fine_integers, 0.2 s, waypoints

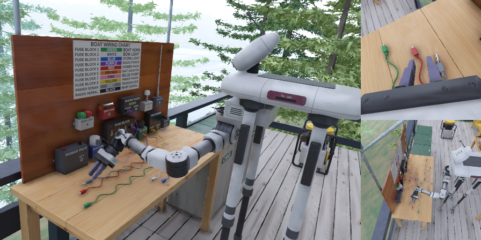R 711 415 66, 19 68 -71, 96 -27 0, 26. Base. Camera -141 1242 732, 44 -85 -30, -87 -49 11
71123,41526,6611,-20202,-15394,-8399,2580,0,0,0

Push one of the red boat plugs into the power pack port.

70843,42182,6379,-19746,-15786,-8282,2580,56,-5,-1
